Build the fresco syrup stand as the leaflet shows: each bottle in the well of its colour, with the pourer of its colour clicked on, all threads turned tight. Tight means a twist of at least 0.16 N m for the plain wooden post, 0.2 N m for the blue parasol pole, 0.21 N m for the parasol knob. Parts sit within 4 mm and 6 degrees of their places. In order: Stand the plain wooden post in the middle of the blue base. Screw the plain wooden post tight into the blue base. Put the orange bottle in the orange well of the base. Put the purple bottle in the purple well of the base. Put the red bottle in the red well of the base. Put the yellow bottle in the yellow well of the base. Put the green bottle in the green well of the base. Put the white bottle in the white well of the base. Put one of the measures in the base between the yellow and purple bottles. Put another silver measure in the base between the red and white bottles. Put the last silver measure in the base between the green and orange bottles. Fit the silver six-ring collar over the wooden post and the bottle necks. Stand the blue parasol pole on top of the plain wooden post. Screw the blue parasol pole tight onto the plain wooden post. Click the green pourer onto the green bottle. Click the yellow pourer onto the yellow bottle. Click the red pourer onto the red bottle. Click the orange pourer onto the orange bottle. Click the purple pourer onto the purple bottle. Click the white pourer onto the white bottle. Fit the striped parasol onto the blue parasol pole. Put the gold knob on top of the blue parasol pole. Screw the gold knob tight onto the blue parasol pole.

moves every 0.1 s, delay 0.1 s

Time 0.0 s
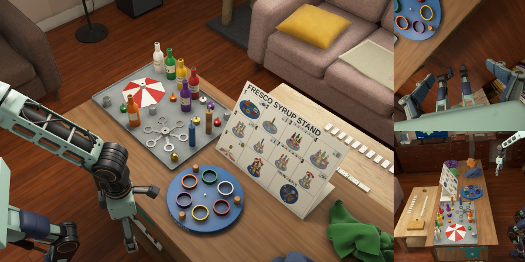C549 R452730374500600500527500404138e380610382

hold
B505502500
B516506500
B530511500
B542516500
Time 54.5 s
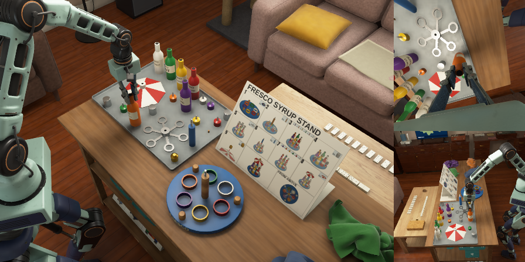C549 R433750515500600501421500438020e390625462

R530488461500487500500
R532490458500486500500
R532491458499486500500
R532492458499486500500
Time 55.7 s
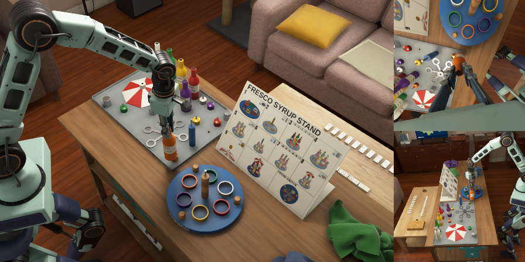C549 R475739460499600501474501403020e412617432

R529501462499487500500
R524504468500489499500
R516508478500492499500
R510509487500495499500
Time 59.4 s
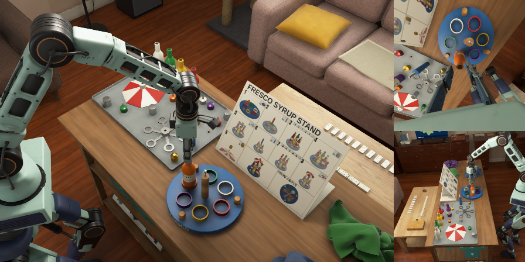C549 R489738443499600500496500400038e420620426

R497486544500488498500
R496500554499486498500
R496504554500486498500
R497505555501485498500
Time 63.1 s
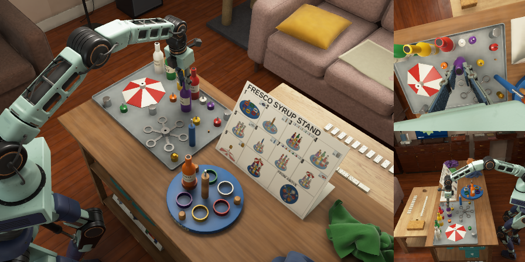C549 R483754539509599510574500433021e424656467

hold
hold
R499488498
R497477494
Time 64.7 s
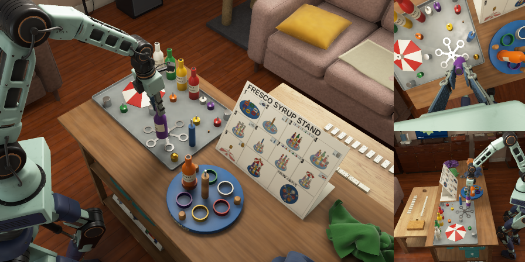C549 R461739487511599509561500421020e402613434

R491498446499507501500
R495498446499507501500
R503498447499507500500
R511498447499508500500
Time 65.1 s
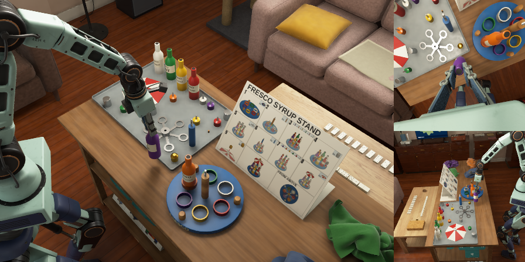C549 R457738463512599508553500415020e395607423

R521498451499508501500
R530498455499508501500
R537499460499509500500
R540501463500509499500
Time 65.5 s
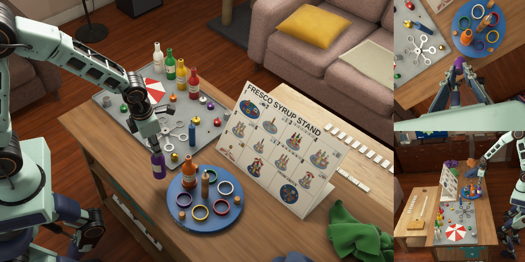C549 R465737441512599506543501410020e397607416

R536504468500507499500
R531507473499506499500
R522511481499504499500
R513512490500503500500
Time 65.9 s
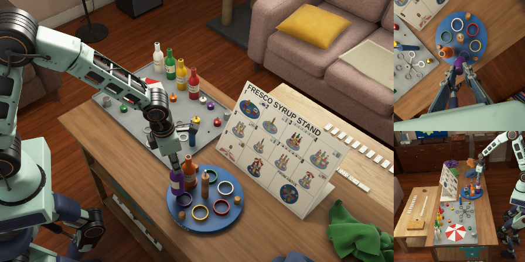C549 R481739427512599505532500405020e407611415

R505508496
hold
hold
hold
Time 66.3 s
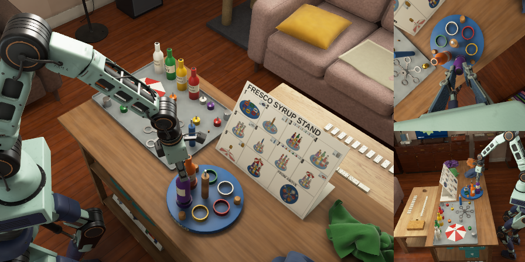C549 R485742424512599504530500405020e412613415

hold
R500501500500500499500
R500503500
R499505500500500499500
R499507500
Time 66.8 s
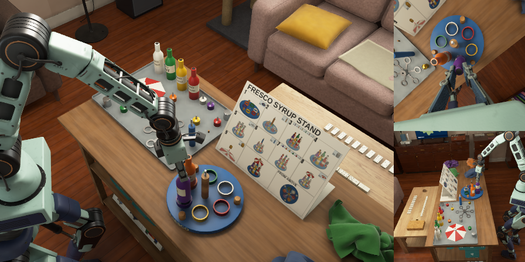C549 R485743424514599504530500405020e412613415

R500507500
R500507500
R500509500
R500511500
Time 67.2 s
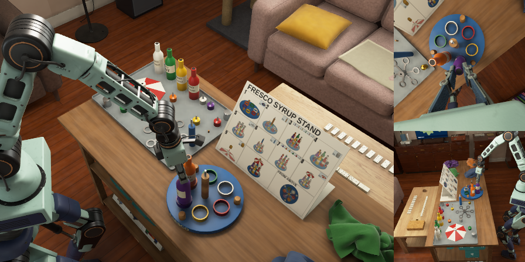C549 R484746424514599504530500405020e414614415

R500510500
R500506500
R500503500
hold
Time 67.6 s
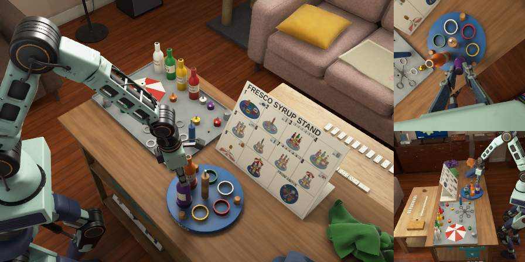C549 R485750424514599504530500404020e416615416

hold
R500502500500500500518
hold
hold
hold
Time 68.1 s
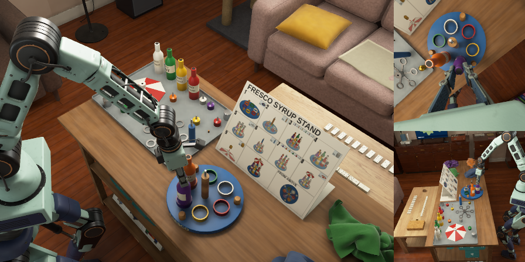C549 R485750424514599504530500404027e416616416

hold
hold
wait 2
R499489500
R499476500
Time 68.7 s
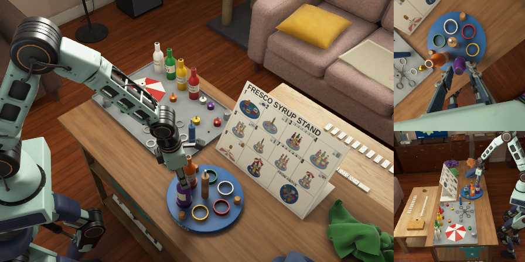C549 R485750424514599504530500404039e416616416

R500463500
R501457504500499500500
R501468523500497499500
R501485542501495498500
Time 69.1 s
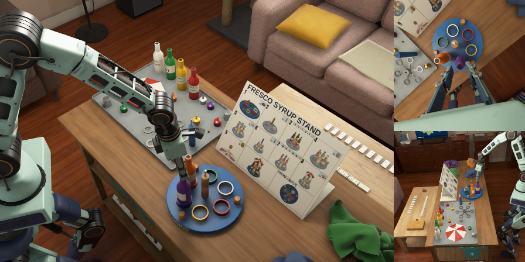C549 R485733426515599505531500405039e405610415

R502497553501493497500
R502502555501493497500
R502504554502493497500
R501505555502493497500
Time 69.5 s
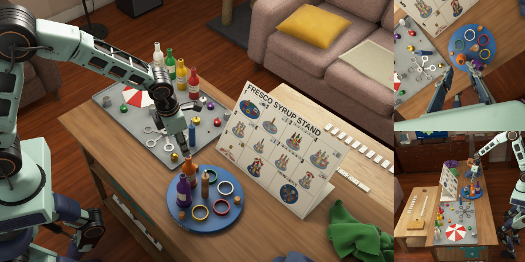C549 R485732449518598508540500408039e406611421

R501505553502493496500
R502504554502493496500
R502504555502493497500e505510524
R502504554502493497500
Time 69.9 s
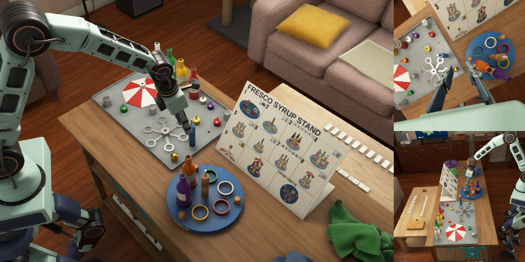C549 R486734469522597511548499412039e408614428

R501504554503493497500
R502504552503493497500
R502504553503493496500
R501504555503493496500
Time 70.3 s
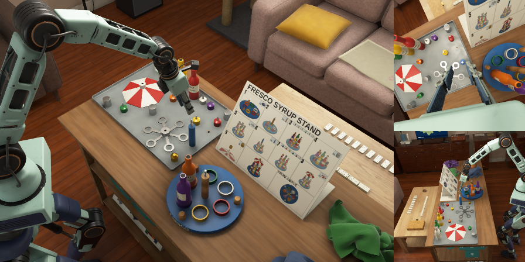C549 R486736496524595517558500419039e411621441

R501504554502493497500
R502504552502493497500
R502505554503493497500
R502505553503493497500
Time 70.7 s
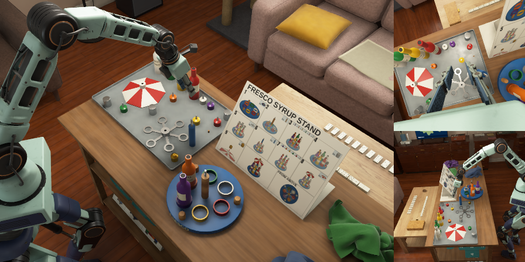C549 R486738520526594523567499425039e414630452

R502504553503493497500
R502503550503494497500
R501503543503495497500
R501503535503495498500
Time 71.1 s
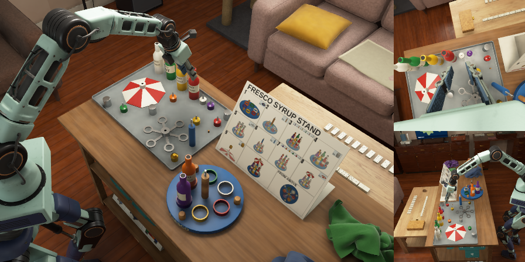C549 R487740540527592528573499432039e416638460

R501502524502496499500
R501501515502498499500
R500500508
hold
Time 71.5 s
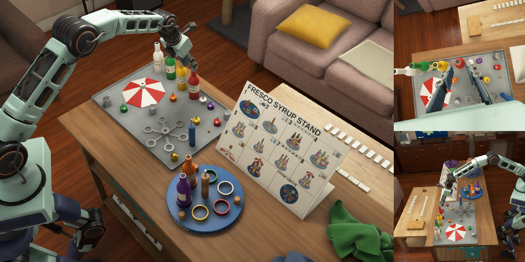C549 R487741552527591532576500436039e417645465

hold
hold
hold
R503511504
R507522507
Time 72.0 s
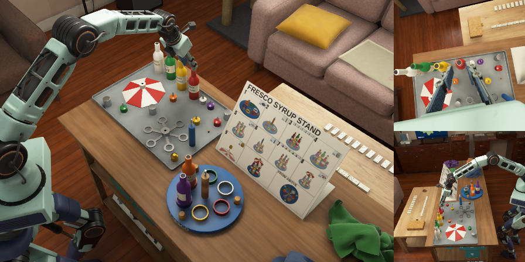C549 R487741552527591532577500436039e417645465

R508525508
R507520507
R504515505
R503512504
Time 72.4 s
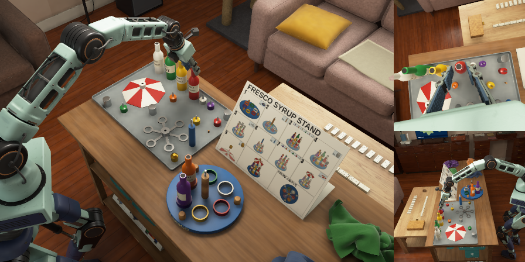C549 R490750556527591532577500436039e420654469

R502506502
hold
hold
R500500500500500500461
